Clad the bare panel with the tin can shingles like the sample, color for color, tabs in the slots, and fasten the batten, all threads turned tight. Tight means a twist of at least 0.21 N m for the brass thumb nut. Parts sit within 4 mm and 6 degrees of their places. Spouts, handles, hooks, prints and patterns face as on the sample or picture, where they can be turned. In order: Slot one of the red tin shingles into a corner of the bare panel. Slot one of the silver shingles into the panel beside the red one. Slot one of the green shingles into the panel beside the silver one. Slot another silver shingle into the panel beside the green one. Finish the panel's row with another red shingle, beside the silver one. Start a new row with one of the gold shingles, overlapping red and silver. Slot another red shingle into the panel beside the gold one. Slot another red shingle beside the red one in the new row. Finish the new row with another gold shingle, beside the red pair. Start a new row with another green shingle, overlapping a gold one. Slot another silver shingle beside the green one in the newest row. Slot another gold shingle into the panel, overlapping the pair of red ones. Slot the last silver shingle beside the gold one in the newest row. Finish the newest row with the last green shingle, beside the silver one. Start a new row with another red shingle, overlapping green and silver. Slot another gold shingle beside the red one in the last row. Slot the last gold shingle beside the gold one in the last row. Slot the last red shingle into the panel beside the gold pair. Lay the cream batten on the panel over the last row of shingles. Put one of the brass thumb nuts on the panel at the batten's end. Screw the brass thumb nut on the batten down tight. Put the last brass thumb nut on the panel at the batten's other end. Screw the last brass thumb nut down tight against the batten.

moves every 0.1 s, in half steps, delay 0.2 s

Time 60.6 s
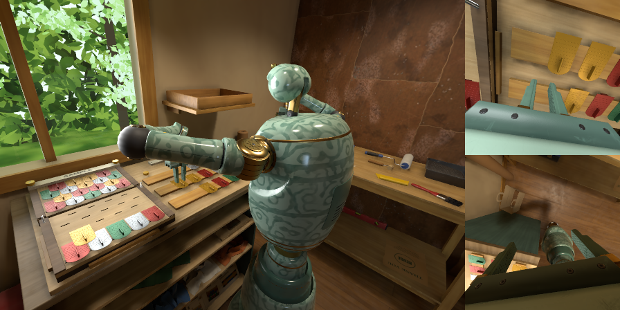C523 R585585557500600500597500475110e648560538 L451620457501600499569500573024e437551388

L559500588
L559500586503502501500
L559500586
L556502584
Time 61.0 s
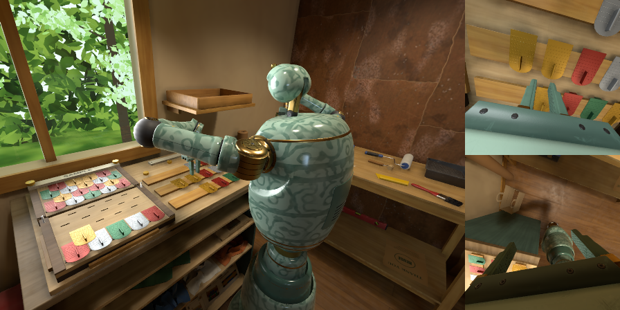C523 R585585557500600500597500475110e648560538 L464620476500600499569501572024e440551410

L551508576
L534520550
L514528523
L504522505
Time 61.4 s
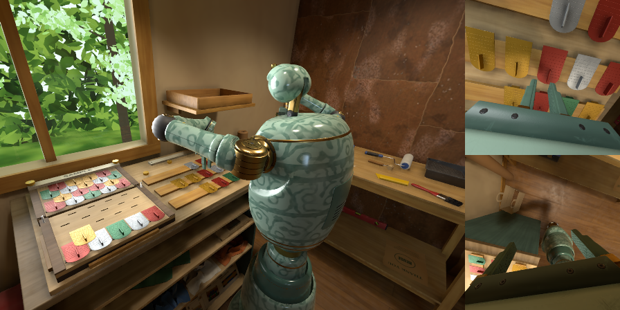C523 R585585557500600500597500475110e648560538 L475622491500600499569501572024e446553427

L500510500
L500504500
L500502500
L500502500
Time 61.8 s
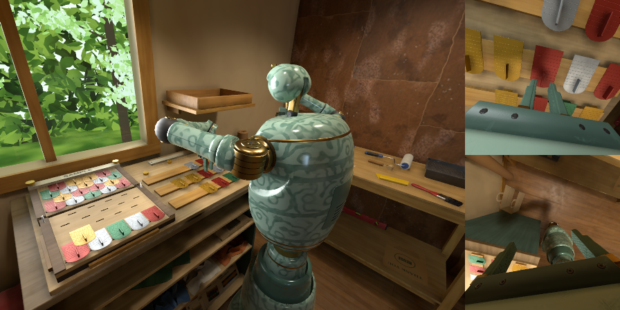C523 R585585557499600500597500475110e648560538 L475626492500600500569500572024e446556428

hold
hold
hold
L499512498
L497526499
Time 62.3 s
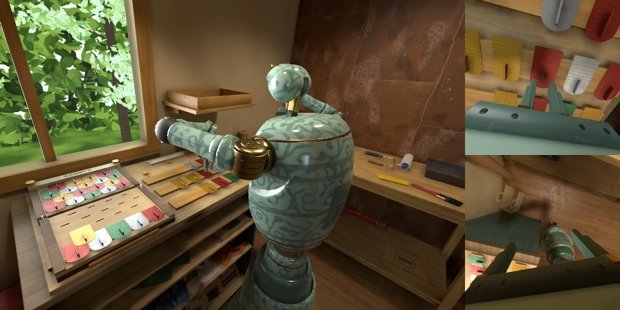C523 R585585557499600500597500475110e648560538 L475626492500600500569500572024e446556428

L497526499
L499516498
L502508499
hold
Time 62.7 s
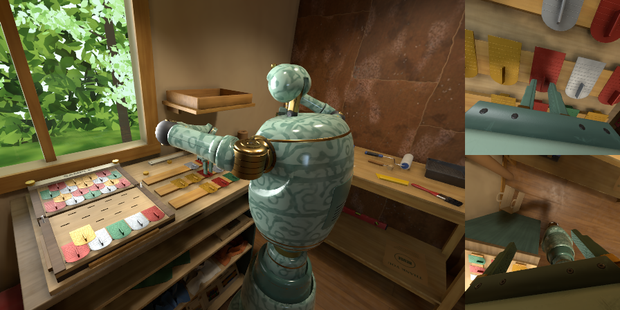C523 R585585557499600500597500475110e648560538 L475631492500600500569500572024e446559428

hold
L499498498503498501476
hold
L500498500500500500500
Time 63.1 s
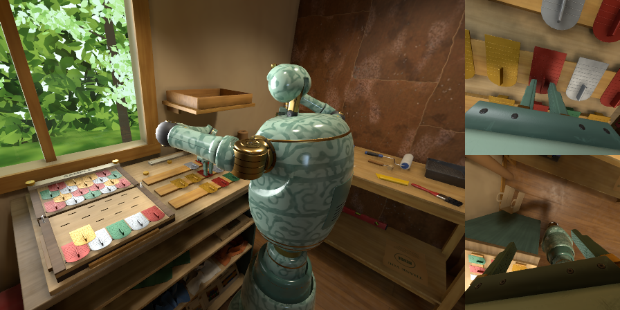C523 R585585557499600500597500475110e648560538 L475632492500600500569500572024e446559428

hold
L500496500
L499478498
L497456492
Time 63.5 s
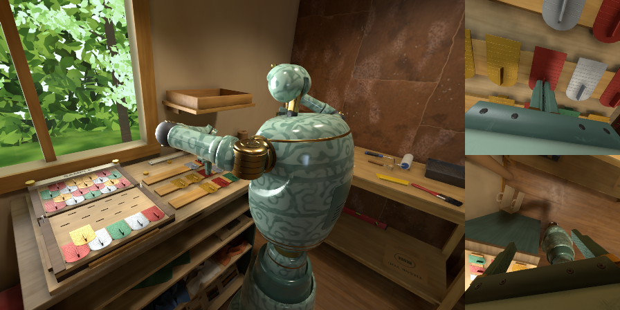C523 R585585557499600500597500475110e648560538 L475631492500600500569500573003e446559428

L485440474
L468436450
L454458427497500499500
L447484412
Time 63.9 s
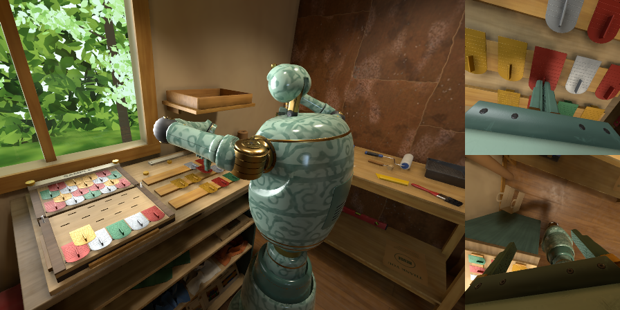C523 R585585557499600500597500475110e648560538 L472621488500600501569500573003e443552421

L443496407e477488400
L442498406497500499500
L442500406
L442500406
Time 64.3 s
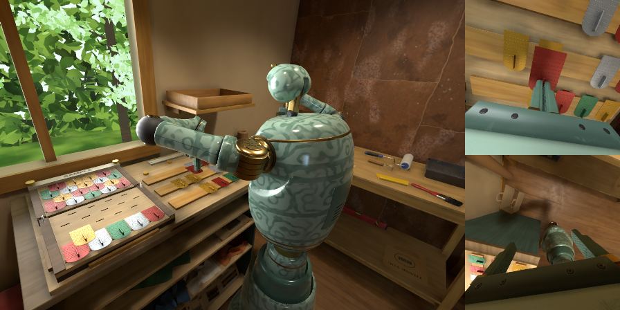C523 R585585557499600500597500475110e648560538 L460617470500600500569500572003e438549399

L442500406497500499500
L441500406
L441500406
L441500406
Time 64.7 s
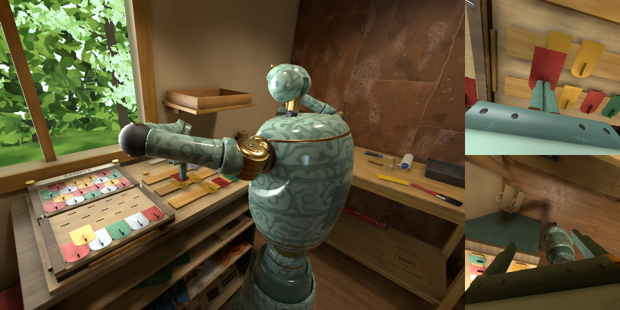C523 R585585557499600500597501475110e648560538 L448617449501600500569499572003e439551376

L440500404497500499500
L440500404
L441500406
L443502407
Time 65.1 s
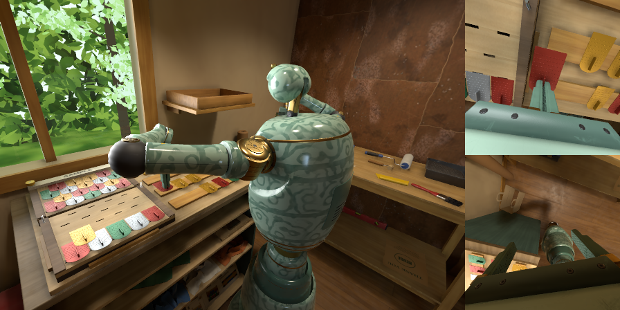C523 R585585557499600500597501475110e648560538 L434617429502600500569499572003e445555356

L441500406
L441500406496500499500
L441500406
L441500406
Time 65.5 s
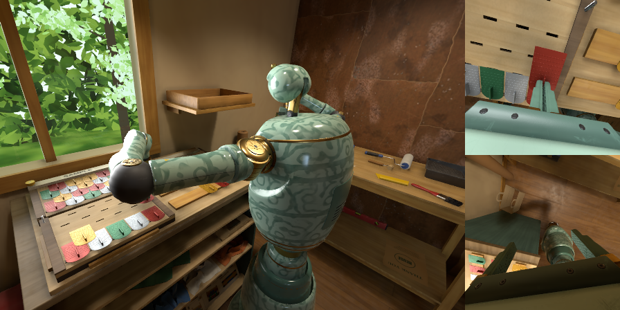C523 R585585557499600500597501475110e648560538 L422617408502600499569499573003e453561343

L441500406
L444502411
L462512437
L476520462
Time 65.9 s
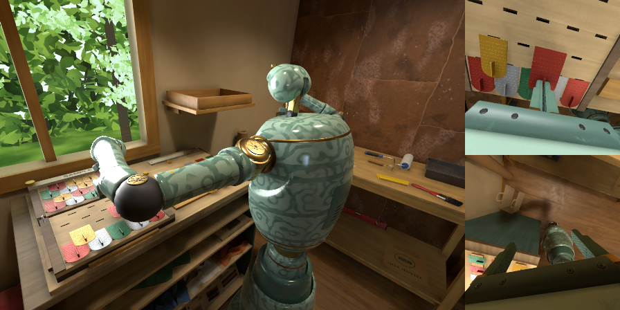C523 R585585557499600500597501475110e648560538 L409618388503600499569499573003e458565337

L490516482498500501500
L496510495
L500506500
hold
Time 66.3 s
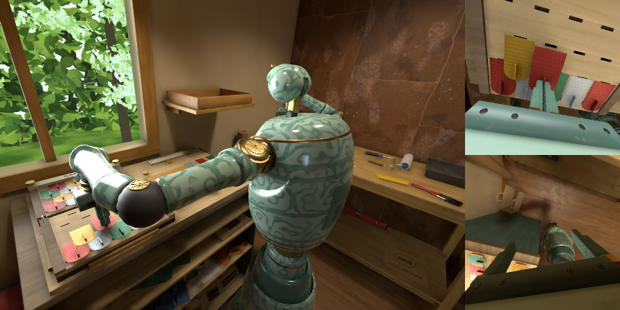C523 R585585557499600500597500475110e648560538 L405621381503600498569500573003e459565336

hold
hold
L497504503497500499500
L494508506
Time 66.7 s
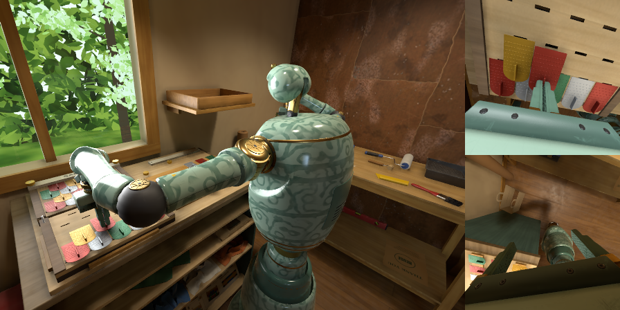C523 R585585557499600500597500475110e648560538 L405622381503600498569500573003e459565336

L496510506
L499510503
L502512499
L502514499
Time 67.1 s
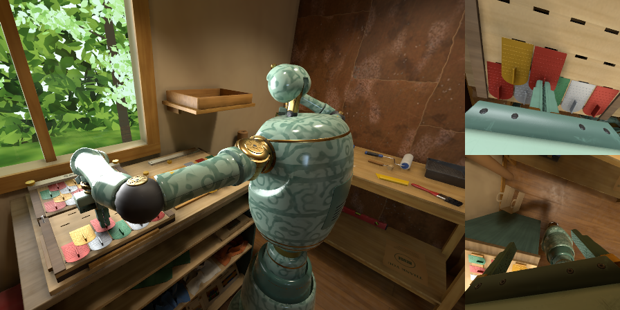C523 R585585557499600500597500475110e648560538 L404624382503600496569500573003e457565338

L500512500
L500508500
hold
hold
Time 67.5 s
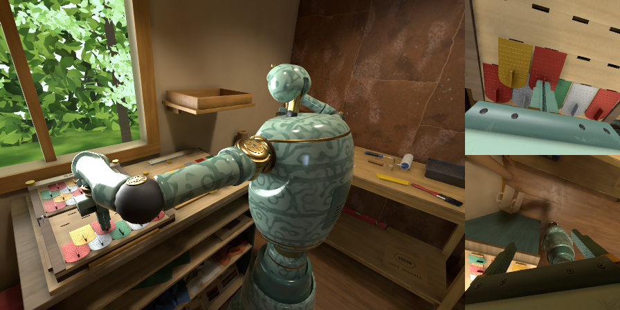C523 R585585557499600500597500475110e648560538 L404626382503600497569500573003e457565338

L501500497
L501498497
hold
L500498500500500500521
hold
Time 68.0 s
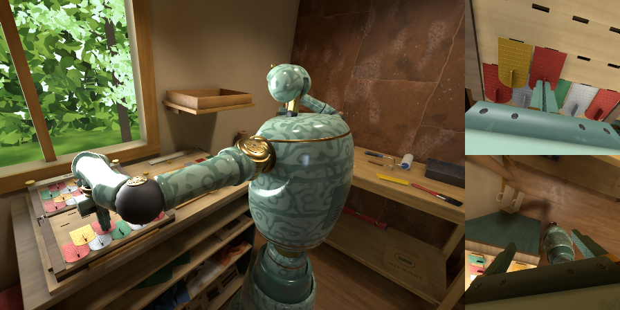C523 R585585557499600500597500475110e648560538 L404626382503600497569500573003e457565338

hold
hold
L500496500
L500484500
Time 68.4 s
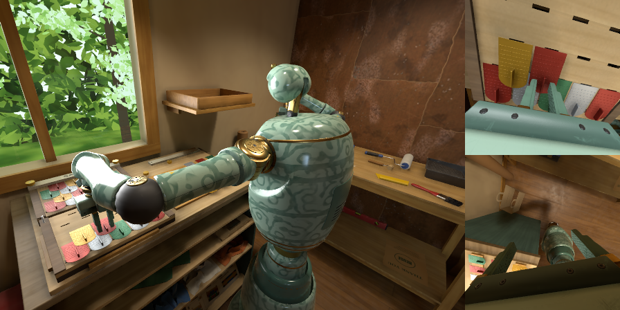C523 R585585557499600500597500475110e648560538 L404626382503600497569500573024e457565338

L505472502
L522474520
L541482539
L560490558
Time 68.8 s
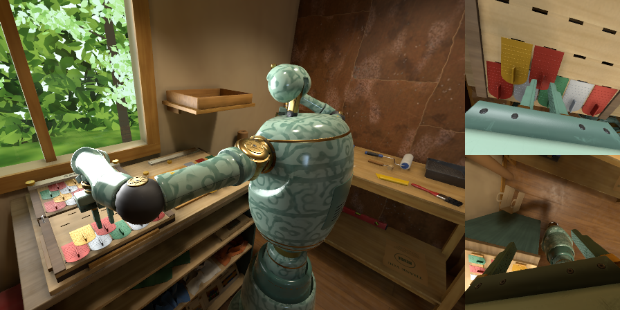C523 R585585557499600500597500475110e648560538 L406622384503600497569500573024e458565337

L574496570
L578498575502500499500
L578500575
L580500574502500499500
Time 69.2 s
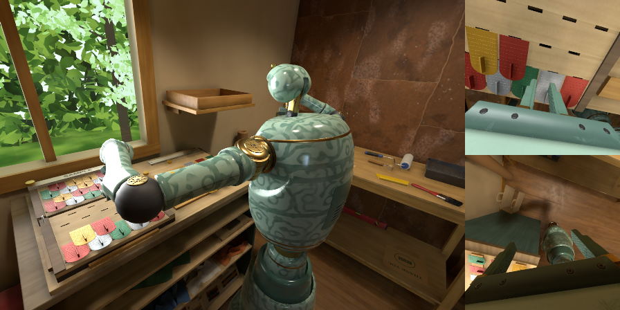C523 R585585557500600500597500475110e648560538 L420620399502600497569501573024e456564339

L580500574
L578500575502500499500e466480543
L579498577e462474551
L581498576503500501500e462474563
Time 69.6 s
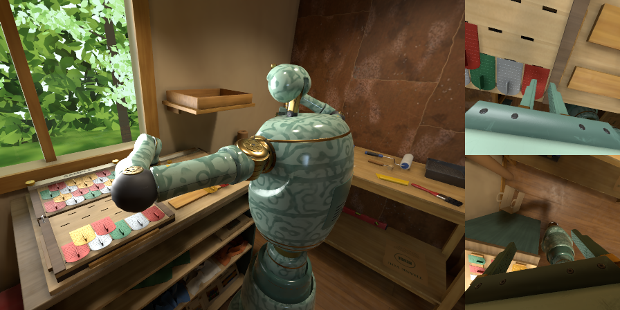C523 R585585557500600500597500475110e648560538 L438620415502600497569501573024e451561346

L579500577e461476577
L578500575e462478587
L579500577e465480594
L579500577504502499500
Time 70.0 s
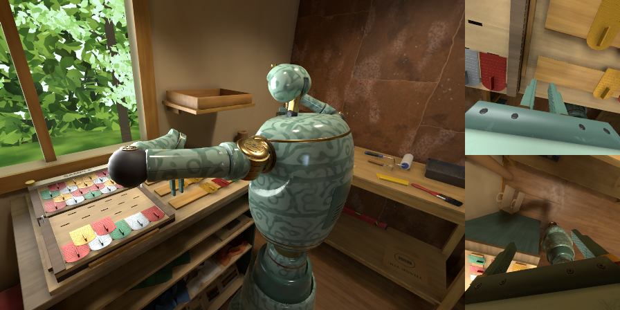C523 R585585557500600500597500475110e648560538 L455620432501600497569501573024e442555363

L581500576
L579500577502500499500
L579498577
L579500577502500499500
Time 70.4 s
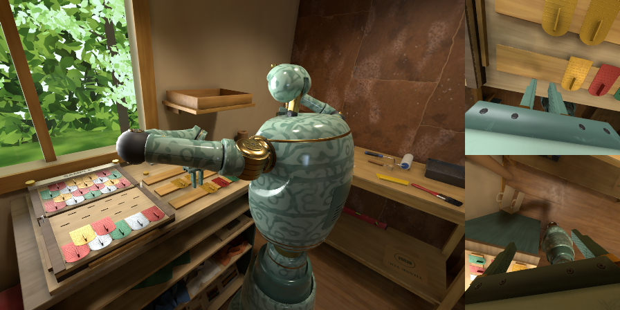C523 R585585557500600500597500475110e648560538 L472620448501600498569501572024e437553387

L579500577
L578502575504500501500e527502616
L573506570
L550518548
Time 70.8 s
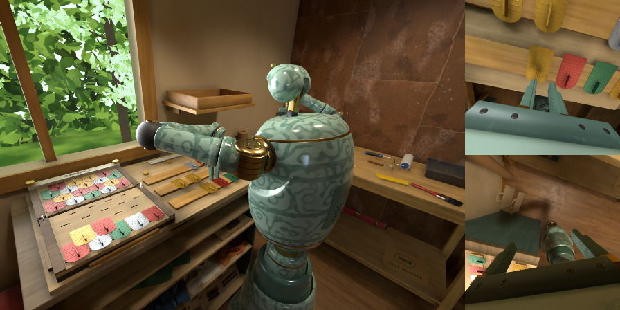C523 R585585557500600500597500475110e648560538 L489621465500600499569501572024e440554414

L525530525
L507524508
L503512501
hold
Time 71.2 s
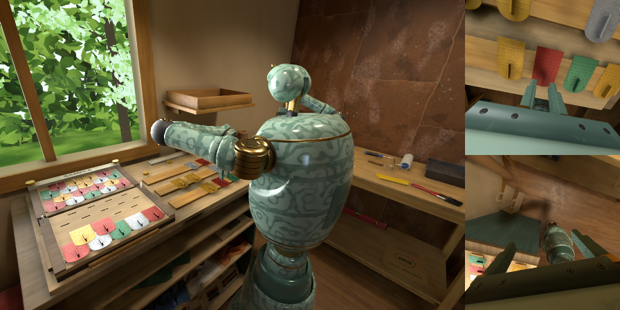C523 R585585557500600500597500475110e648560538 L496625471500600500569500572024e444557424

L500502500
L500502500
hold
hold
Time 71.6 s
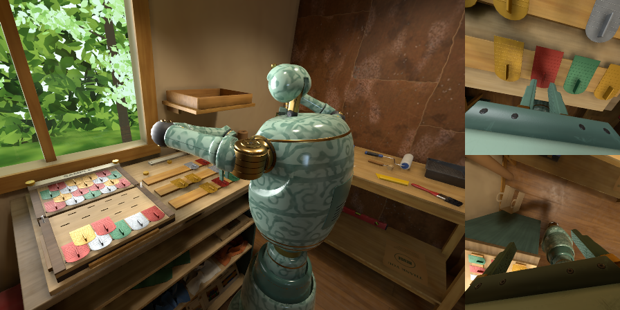C523 R585585557499600500597500475110e648560538 L496626472500600500569500572024e444558424

hold
L500514500
L500526500
L502524499
L502516499
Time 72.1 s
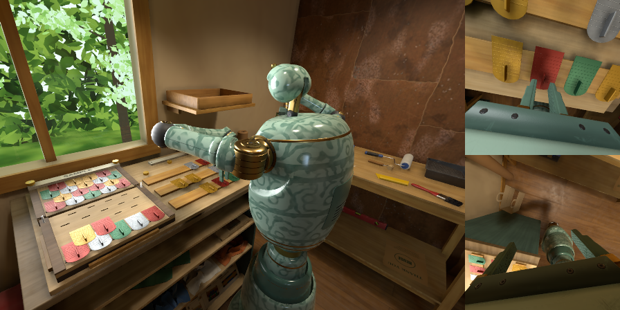C523 R585585557499600500597500475110e648560538 L496629472500600500569500572024e444560424

L499508498
L499502498
L500500500
L502500499500498500476
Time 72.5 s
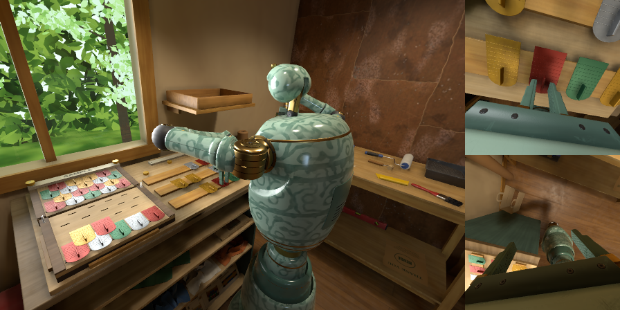C523 R585585557499600500597500475110e648560538 L496632472500600500569500572024e444561425

hold
L500498500
hold
L500496500
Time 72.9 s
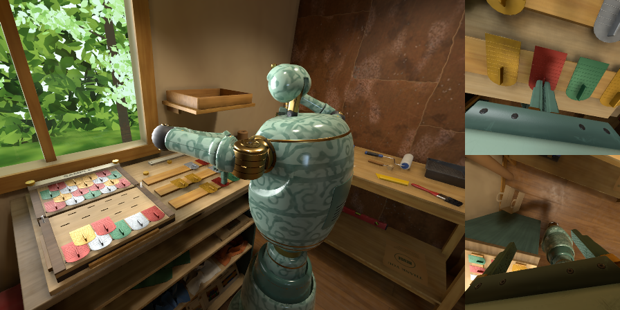C523 R585585557499600500597500475110e648560538 L496632472500600500569500573003e444561425

L499480498
L496458495
L481440481
L462434462
L443456443
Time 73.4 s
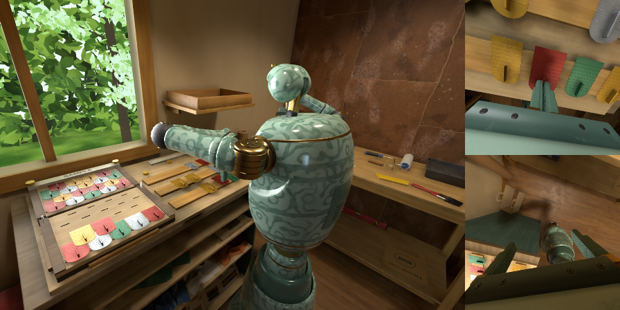C523 R585585557499600500597500475110e648560538 L496625471500600500569500573003e443556421

L430482431497500499500
L426496426
L424500425
L424502425498500501500
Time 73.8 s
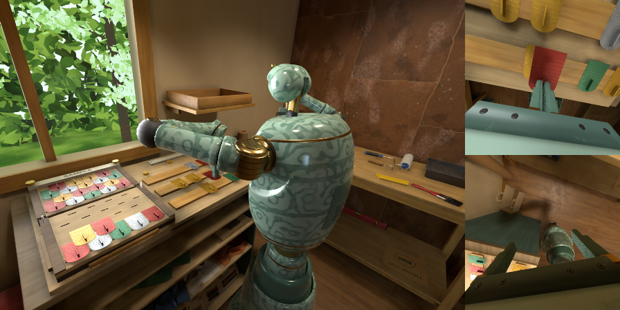C523 R585585557499600500597500475110e648560538 L482617458501600500569499573003e437552399

L426500426
L424500427496500501500
L424500425
L424500425497500499500
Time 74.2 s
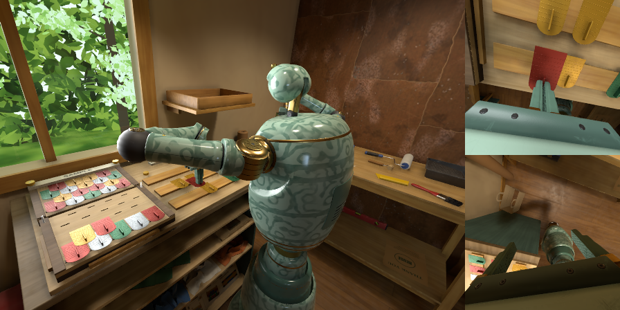C523 R585585557499600500597501475110e648560538 L466618442501600500569499573003e439554373

L424502425
L424502425
L424500425
L422500425496500501500
